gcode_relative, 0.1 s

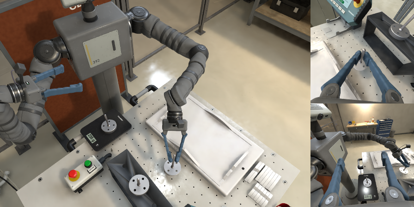R 343 -223 1317, -12 95 -29, 99 15 9, 124. L 709 -5 1034, 63 -45 -64, -58 -82 0, 8. Camera 998 -283 1937, -50 33 -80, 55 83 0

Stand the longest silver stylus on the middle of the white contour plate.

T2 G91 G1 X-0.2 Y1.3 Z7.4 A-0.2 B-0.3 C0.4 S0.2
